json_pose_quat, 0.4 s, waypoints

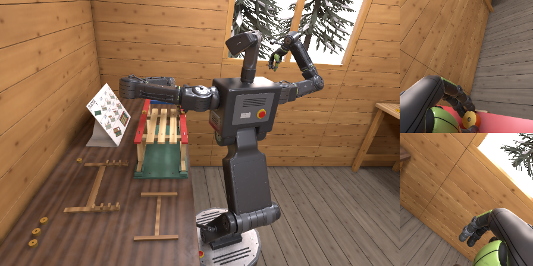R 360 -403 479, 0 0 -100, 98 -18 0, 34, tips 15 22 125, 24 71 126, 6 72 126, -10 40 66, -22 39 60. L 382 185 219, 1 0 -100, -38 92 0, 19, tips 16 -30 124, 24 -64 125, 6 -64 125, -10 -41 59, -21 -40 54. Base. Camera -917 616 831, 80 -35 -48, -36 -93 7
{"right": {"position": [0.360, -0.403, 0.479], "rotation": [0.000, -0.767, -0.642, 0.000], "gripper": 0.034, "thumb": [0.015, 0.022, 0.125], "index": [0.024, 0.071, 0.126], "middle": [0.006, 0.072, 0.126], "ring": [-0.010, 0.040, 0.066], "little": [-0.022, 0.039, 0.060]}, "left": {"position": [0.382, 0.185, 0.219], "rotation": [0.008, -0.195, 0.981, 0.001], "gripper": 0.019, "thumb": [0.016, -0.030, 0.124], "index": [0.024, -0.064, 0.125], "middle": [0.006, -0.064, 0.125], "ring": [-0.010, -0.041, 0.059], "little": [-0.021, -0.040, 0.054]}, "base": [0.000, 0.000, 0.000]}

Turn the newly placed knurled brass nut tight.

{"right": {"gripper": 0.035, "index": [0.024, 0.072, 0.126], "middle": [0.006, 0.071, 0.126], "little": [-0.021, 0.039, 0.059]}, "left": {"position": [0.382, 0.185, 0.218], "rotation": [0.007, 0.204, 0.979, 0.002], "gripper": 0.004, "thumb": [0.015, -0.040, 0.121], "index": [0.023, -0.056, 0.123], "middle": [0.006, -0.058, 0.124], "ring": [-0.010, -0.042, 0.057], "little": [-0.021, -0.041, 0.052]}}
